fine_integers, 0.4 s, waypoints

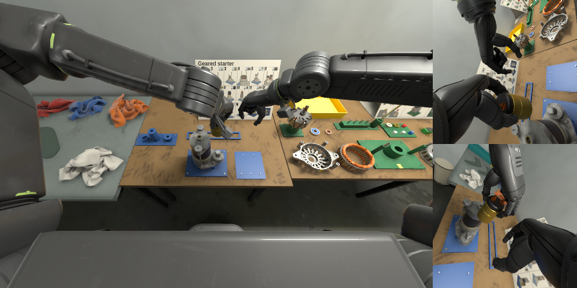R 450 -108 277, 0 1 -100, 58 82 0, 22, tips 13 15 104, 13 63 105, 6 36 62, -8 33 55, -18 32 50. L 432 -7 288, 17 20 -96, -76 65 0, 39, tips 13 -14 104, 20 -65 105, 6 -66 105, -9 -35 47, -18 -35 43. Base. Head 0 56. Camera 124 -2 621, 56 0 -83, 0 -100 0
45047,-10754,27743,-9513,-29909,-89,2159,1286,1538,10410,1276,6307,10506,566,3607,6210,-836,3330,5523,-1783,3221,4970,43192,-745,28782,-12169,26261,1621,3915,1334,-1371,10445,1973,-6503,10524,558,-6589,10519,-851,-3522,4723,-1810,-3470,4286,0,0,0,3,9785

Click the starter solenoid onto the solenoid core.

45107,-10638,27729,-9512,-29909,-83,2158,1292,1565,10399,1279,6311,10505,568,3625,6103,-842,3329,5523,-1738,3224,4924,42692,-1245,18782,-12137,26351,1550,2452,1615,-5099,9052,1761,-4603,10034,453,-4758,9887,-863,-3522,4717,-1757,-3396,4346,10,2,0,12,9760
